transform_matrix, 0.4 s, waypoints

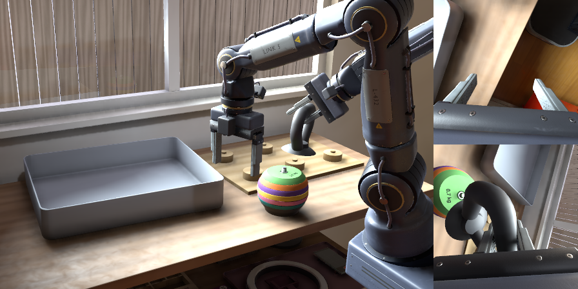R 423 164 239, 65 41 -64, 54 35 77, 29. L 317 405 195, 0 0 -100, -94 -34 0, 96. Base. Camera -602 972 629, 82 -46 -34, -49 -87 2
right matrix: -0.535 0.541 0.649 0.423 0.845 0.347 0.407 0.164 -0.005 0.766 -0.643 0.239; gripper: 0.029
left matrix: 0.345 -0.939 0.002 0.317 -0.939 -0.345 -0.004 0.405 0.004 -0.001 -1.000 0.195; gripper: 0.096
base: 0.000 0.000 0.000

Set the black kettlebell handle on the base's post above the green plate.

right matrix: -0.678 0.470 0.564 0.410 0.735 0.437 0.519 0.210 -0.003 0.767 -0.642 0.236; gripper: 0.000
left matrix: 0.345 -0.939 0.002 0.317 -0.939 -0.345 -0.003 0.405 0.004 -0.001 -1.000 0.195
